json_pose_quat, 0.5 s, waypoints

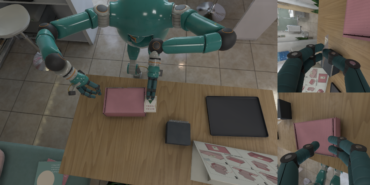R 593 -185 189, 20 47 -86, 6 -88 -47, 18, tips 0 -18 146, 12 17 147, -12 17 147. L 591 86 191, 85 -6 -53, -53 -2 -85, 0, tips 0 5 144, 12 -7 146, -12 -6 147. Base. Camera 846 89 891, -36 -8 -93, -8 100 -5
{"right": {"position": [0.593, -0.185, 0.189], "rotation": [0.242, -0.964, -0.005, -0.107], "gripper": 0.018, "thumb": [0.000, -0.018, 0.146], "index": [0.012, 0.017, 0.147], "middle": [-0.012, 0.017, 0.147]}, "left": {"position": [0.591, 0.086, 0.191], "rotation": [0.321, -0.612, 0.624, -0.365], "gripper": 0.000, "thumb": [0.000, 0.005, 0.144], "index": [0.012, -0.007, 0.146], "middle": [-0.012, -0.006, 0.147]}, "base": [0.000, 0.000, 0.000]}

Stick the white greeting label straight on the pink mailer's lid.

{"right": {"position": [0.614, -0.149, 0.174]}, "left": {"position": [0.574, -0.026, 0.192], "rotation": [0.300, -0.637, 0.626, -0.335], "thumb": [0.000, -0.002, 0.141], "index": [0.012, 0.002, 0.142], "middle": [-0.012, 0.003, 0.143]}}
